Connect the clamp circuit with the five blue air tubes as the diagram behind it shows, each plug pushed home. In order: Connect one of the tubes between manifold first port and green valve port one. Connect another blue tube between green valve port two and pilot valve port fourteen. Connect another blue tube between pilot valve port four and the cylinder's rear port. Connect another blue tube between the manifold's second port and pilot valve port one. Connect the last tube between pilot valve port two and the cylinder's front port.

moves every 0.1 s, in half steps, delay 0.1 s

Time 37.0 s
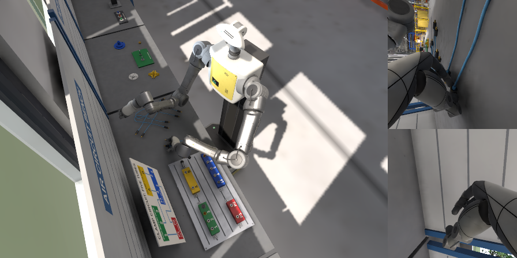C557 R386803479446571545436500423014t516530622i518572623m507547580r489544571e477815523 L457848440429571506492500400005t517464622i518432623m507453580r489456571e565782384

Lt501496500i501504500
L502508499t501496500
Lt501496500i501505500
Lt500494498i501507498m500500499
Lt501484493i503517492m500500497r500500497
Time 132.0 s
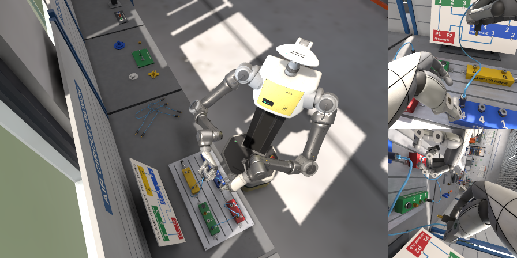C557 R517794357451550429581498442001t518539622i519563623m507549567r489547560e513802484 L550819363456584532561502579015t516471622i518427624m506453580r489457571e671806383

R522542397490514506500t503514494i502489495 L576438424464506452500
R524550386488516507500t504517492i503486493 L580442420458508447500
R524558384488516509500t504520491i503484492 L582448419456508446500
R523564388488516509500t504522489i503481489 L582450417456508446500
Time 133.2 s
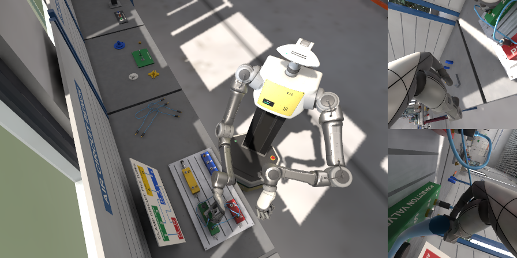C557 R524825313432536435568496427000t518539622i519562623m507549567r489547560e554809449 L599795311546575451573501569015t516471622i518427624m506453580r489457571e682764354

Rt504514493i502489495 L511496489
R501498502t504513494i502491496 L504498499497500497500
hold
Rt503513494m500500501r500499501 L500498504
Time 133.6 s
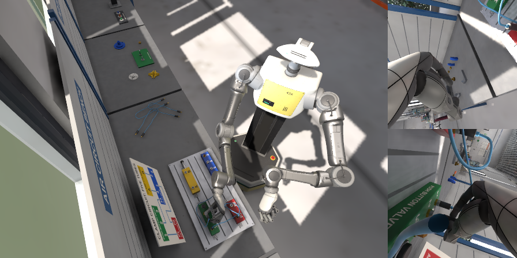C557 R524825313432535435568496427001t518539622i519563624m507549566r489547559e554809449 L601795309548571448573501569015t516471622i518427624m506453580r489457571e683763354

hold
hold
R497496503 L498498505
R495496504
hold
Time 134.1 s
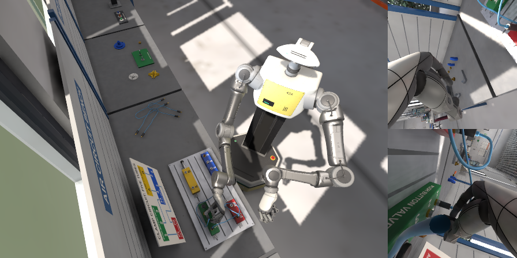C557 R523825313432535435568496427000t518539622i519563624m507549567r489547560e553809449 L601795310548571448573501569015t516471622i518427624m506453580r489457571e683763354

hold
hold
R503502503499500503500
R503506503
R503510503498500501500
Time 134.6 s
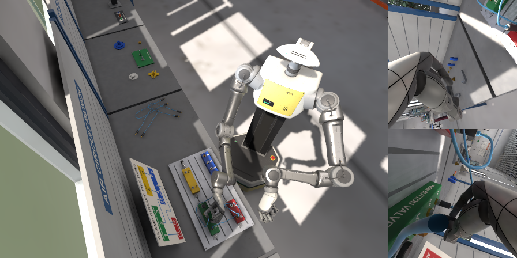C557 R524826313432534435568497427000t518539622i519563624m507549567r489547560e554809449 L601795310548571448573501569015t516471622i518427624m506453580r489457571e682763354

R501510504
R500510504
R499508503
R499508503t504515493i502487494
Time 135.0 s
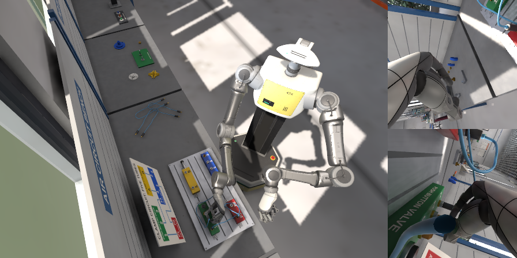C557 R524827313432534435568496427001t518539622i519563624m507549567r489547560e555810449 L601795310548571448573501569015t516471622i518427624m506453580r489457571e682763354

R499508503t504518492i502484492
Rt504520490i503482490 L498500501
Rt505523488i504480489
Rt505526487i505477487
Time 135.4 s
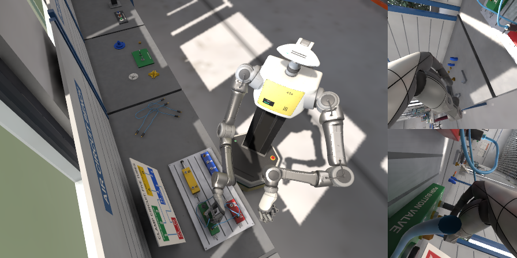C557 R524827313432534435568496427000t518539622i519563623m507549567r489547560e555809449 L601795310548571448573501569015t516471622i518427624m506453580r489457571e682763354

R497508503t505527486i505476486
hold
Rt505527485i505477486
hold
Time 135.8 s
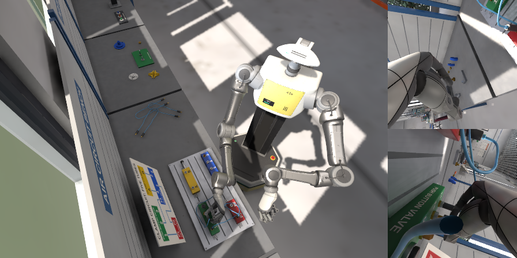C557 R524827313432534435568496427000t518539622i519563623m507549567r489547560e555809449 L601795310548571448573501569015t516471622i518427624m506453580r489457571e682763354

hold
R499502503
R499496503
R497490503
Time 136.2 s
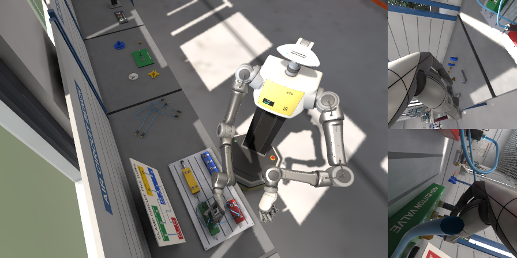C557 R524827313432534435568496427000t518539622i519563623m507549567r489547560e555809449 L600795310548571448573501569015t516471622i518427624m506453580r489457571e682763354

R499486503
R500482504t505522489i504481490
R501484504t504517492i503486494m500500499r500501499
Rt504512494i502491496
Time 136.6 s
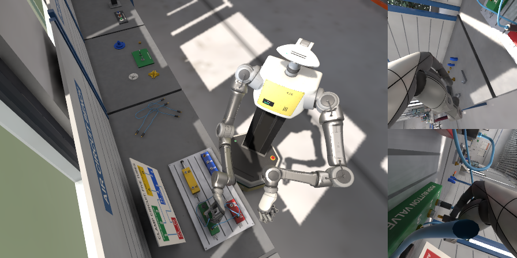C557 R524825313432534435568496427000t518539622i519563623m507549567r489547560e554809449 L600795310548571448573501569015t516471622i518427624m506453580r489457571e682763354

Rt503512494
Rt504512494i501490495
hold
R499496503500502500500 L500498504
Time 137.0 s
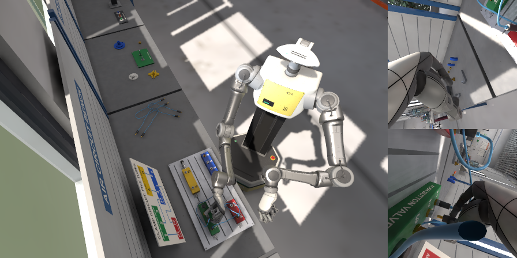C557 R524825313432534435568496427001t518539622i520563623m507549566r489547559e554809449 L600795310548571448573501569015t516471622i518427624m506453580r489457571e682763354

R499494503500506500500 L495496508
R501492502500512500500 L488494513500502500500
R501494502500520500500 L477492519500508500500
R503498501500526500500t504514494i501489495m500500501r500499501e575492467 L470494527500518500500e492492497
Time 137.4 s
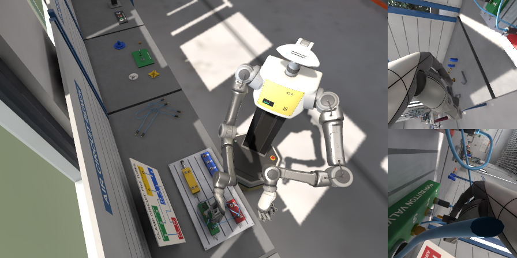C557 R523824313427535441562496422001t518539622i520563623m507549566r489547559e561809447 L598794312547571447574500567015t516471622i518427624m506453580r489457571e681763354

R504500500500526500500t504514494 L465498533500532500500
R503502501500522500500t504517492i502486493e549484472 L463502538500546500500
R503500503500514500500t504520491i503484492 L463506538500558500500
Rt505522489i504481490e501494491 L467508536500564500500
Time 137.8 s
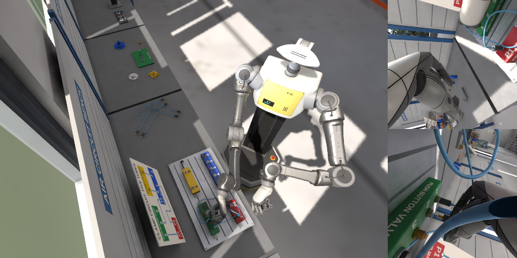C557 R523825313420535452550496414000t518539622i519563623m507549567r489547560e571808442 L590795318530571436591500542015t516471622i518427624m506453580r489457571e685762353

Rt504517492i502486494 L469510536500568500500
Rt504513494i502491496m500500499r500501499 L470512533501568502500
Rt504513494 L469516531501564502500
R499498503t504513494m500500501 L468520529501558502500
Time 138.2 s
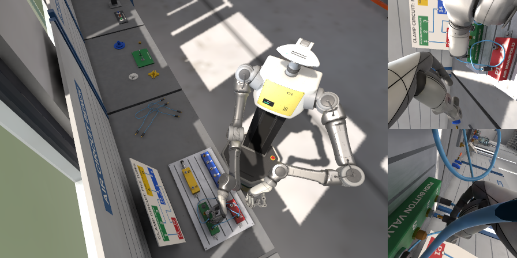C557 R524825313419535452550496413001t518539622i519563623m507549567r489547559e570808443 L582798324498570429600500497014t516471622i518427624m506453580r489457571e695759354

Rt504512494i501490496m500500501r500499501 L470522529501544502500e510486498
Rt504512495 L471520524501532502500e497492497
Rt504512495 L477518519500518500500
Rt504513495 L486514514
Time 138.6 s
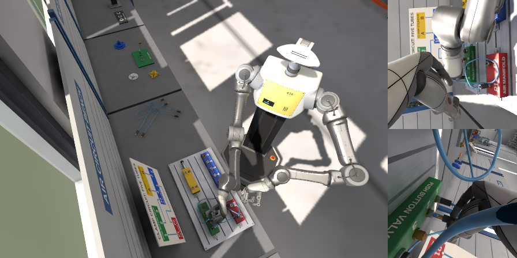C557 R523825313419535452550496413001t518539622i519563624m507549568r489546560e570808442 L575802329481570432596500473014t516471622i518427624m506453580r489457571e696758353

Rt504513495
Rt504513494
Rt504512494 L499498503
Rt504512494
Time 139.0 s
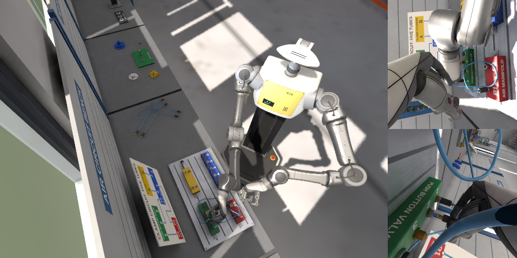C557 R523825313419535452550496413001t518539622i519563624m507549568r489546560e570808442 L575803330480570432596500472014t516471622i518427624m506453580r489457571e695759354

R500496504
R501496508502500499500
R502496512e484500504
R502500510501500497500e482500503
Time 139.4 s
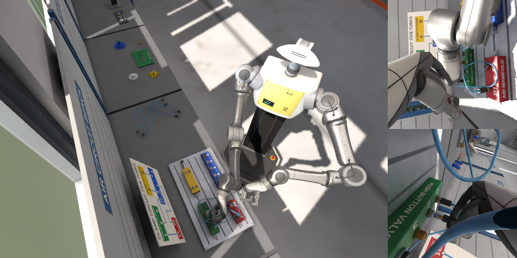C557 R524825314420535452550497413001t518539622i519563624m507549568r489546560e569808443 L575803330480570432596500472014t516471622i518427624m506453580r489457571e695759354

R498504507e487496499
R501508502e490496495
R501508502e490496495
R499510503e490496495
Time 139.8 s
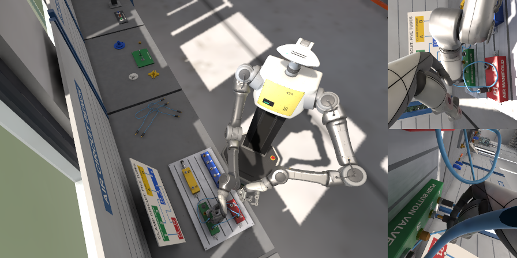C557 R524827314420536452550496413001t518539622i519563624m507549568r489546560e567809444 L575803330480570432596500472014t516471622i518427624m506453580r489457571e695759354

R498508505e490496495
R500504504e488496496
R500504504t504514494i502488495e488496496
Rt504517493i503485493
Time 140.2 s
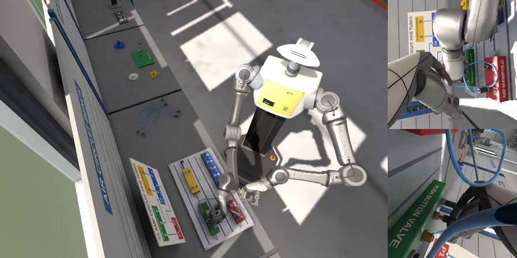C557 R524828314420536452550496414001t518539622i519563624m507549568r489546560e565809445 L575803330480570432596500472014t516471622i518427624m506453580r489457571e695759354

Rt504519491i503483491
R497500503t505522489i504481489
Rt505525487i505479487
Rt505527485i505476485
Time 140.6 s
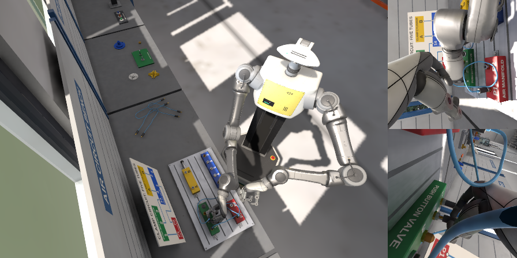C557 R524828314420536452550496414000t518539622i519563623m507549568r489546560e564809445 L575803330480570432596500472014t516471622i518427624m506453580r489457571e695759354

Ri505476486
hold
R498502505499500498500
R498506505499500496500e491496499
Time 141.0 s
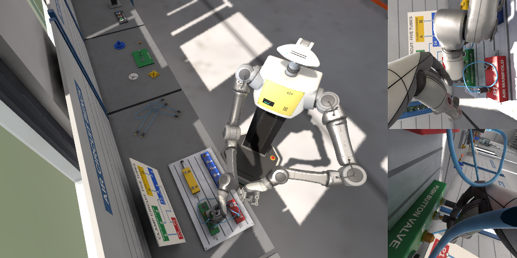C557 R524828314420536452550496414000t518539622i519563623m507549568r489546560e564808445 L575803330480570432596500472014t516471622i518427624m506453580r489457571e695759354

R498510505e487496499
R497514503e488496496
R496512501e490496495
R496512501e490494495
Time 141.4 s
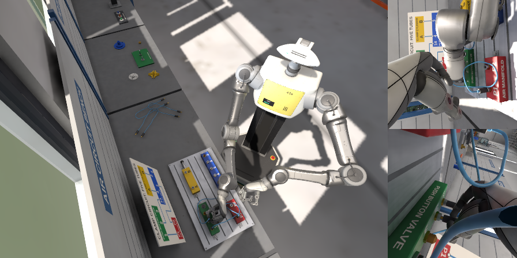C557 R524829314421537452550495414000t518539622i519562623m507549568r489546560e561808445 L575803330480570432596500472014t516471622i518427624m506453580r489457571e695759354

R498512505e491496499
Re492498501
hold
R497508503
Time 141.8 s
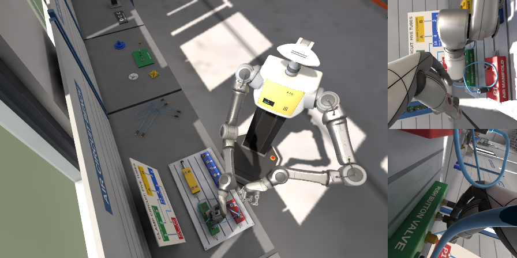C557 R524830314421537451550495414000t518539622i519562623m507549568r489546560e559808445 L575803330480570432596500472014t516471622i518427624m506453580r489457571e695759354

R497504503
R497500503
R497498503
hold
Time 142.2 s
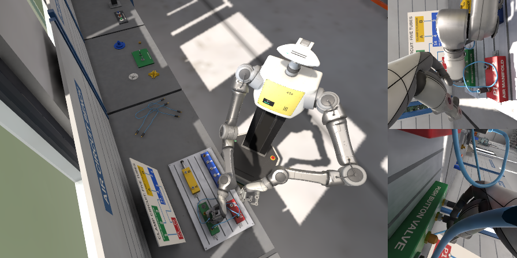C557 R524829314421537452550495414000t518539622i519562623m507549568r489546560e559808445 L575803330480570432596500472014t516471622i518427624m506453580r489457571e695759354

hold
R500496504
hold
R499498503
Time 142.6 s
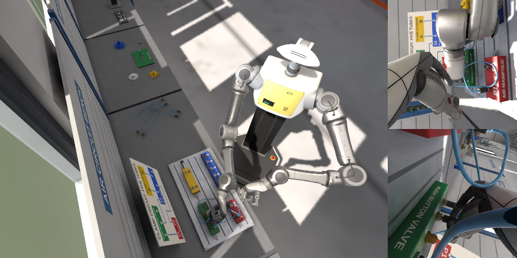C557 R524829314421537452550495414000t518539622i519562623m507549568r489546560e559808446 L575803330480570432596500472014t516471622i518427624m506453580r489457571e695759354

hold
Rt504524488i504480489
Rt502510496i502491496
R500500504t500499500i500499500
R500498504i500501500
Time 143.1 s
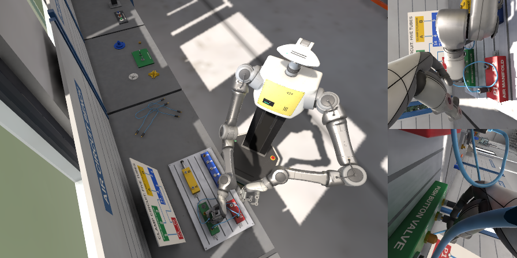C557 R524829314421537452550495414001t518539622i519563623m507549568r489546560e559808446 L575803330480570432596500472014t516471622i518427624m506453580r489457571e695759354

R497496503t500499500
R494486502507500495500t500499500i500501500
R494474500514500486500t500498500i500502500
R493468498518500480500t499494500i499506500m500499502r500499502
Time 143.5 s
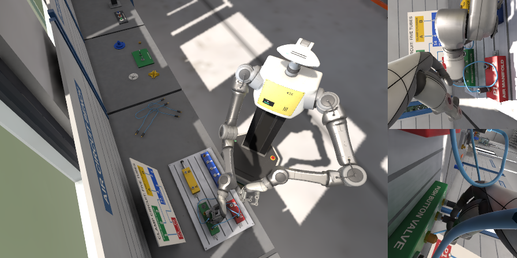C557 R524828314422541453550497414004t517537622i519565624m507549568r489546560e556807445 L575803330480570432596500472014t516471622i518427624m506453580r489457571e695759354

R494468496520500479500t499493500i499507500m500498507r500499505e453462473
R497476499514500486500t499496500i499504500m500498508r500497507e464468478
Rm500499508r500498507
Ri500499500m500500505r500499505
